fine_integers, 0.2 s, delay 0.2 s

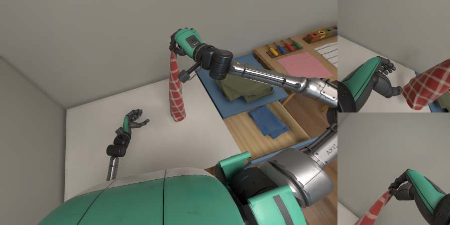R 529 -201 1327, 68 19 -71, 69 19 70, 0, tips 15 44 124, 22 51 126, 8 52 125, -13 47 122, -28 49 109. L 490 0 1011, 30 -88 -36, -94 -33 1, 52, tips 15 -13 124, 21 -80 125, 4 -80 125, -12 -81 122, -27 -82 110. Base. Camera 45 -62 1714, 51 -8 -86, -30 -95 -9
52940,-20054,132739,15411,20284,8282,0,1493,4352,12426,2228,5070,12582,794,5153,12525,-1289,4689,12174,-2794,4863,10937,48979,-32,101093,17606,-12477,12002,5188,1479,-1331,12407,2112,-8013,12512,437,-8025,12517,-1246,-8127,12193,-2737,-8231,10970,0,0,0

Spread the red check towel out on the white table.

52940,-20056,132751,15404,20275,8284,41,2078,8350,9993,1832,2489,11213,461,3831,11817,-1289,4683,12175,-2785,4860,10937,48976,-31,101095,17604,-12478,12007,5163,1480,-1360,12405,2108,-7994,12511,436,-8012,12498,-1243,-8132,12189,-2733,-8248,10967,8,6,1
